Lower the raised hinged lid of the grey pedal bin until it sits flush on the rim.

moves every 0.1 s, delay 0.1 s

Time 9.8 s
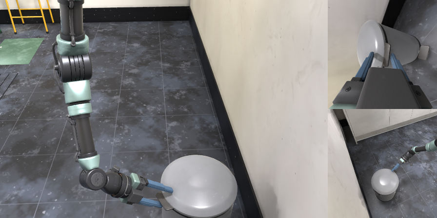C538 R500694385577560520447579468050e441593412

R483486495500500501500e477495508
R480481494499500502509e469492513
R481473495497499505500
R484466496495499508500
R490461497494500510500
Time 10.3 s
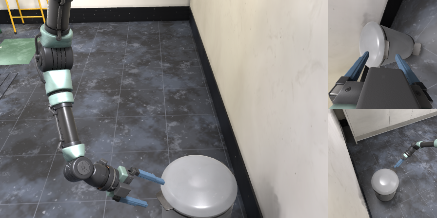C538 R491683382573566518442574466080e427589418

R495459498493500511500
R498462499493500511500
R499469499494501510500
R500482499496501506500
R500494499
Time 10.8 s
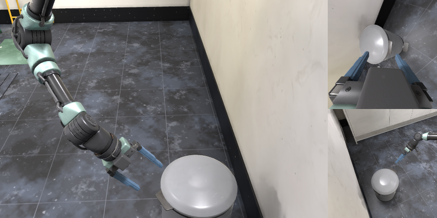C538 R488664381559581509429556458080e411579429

hold
hold
hold
hold
hold
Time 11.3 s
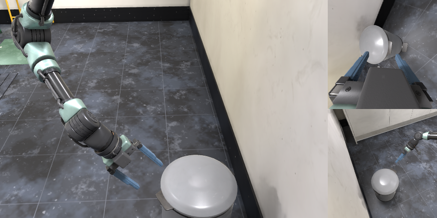C538 R488663381558581508429556458080e410579430

hold
hold
hold
hold
hold
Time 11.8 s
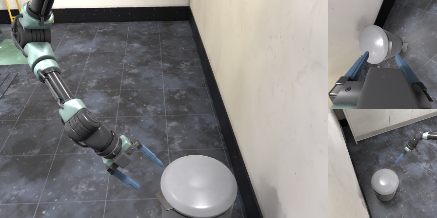C538 R488663381558581508429556458080e411579430

done
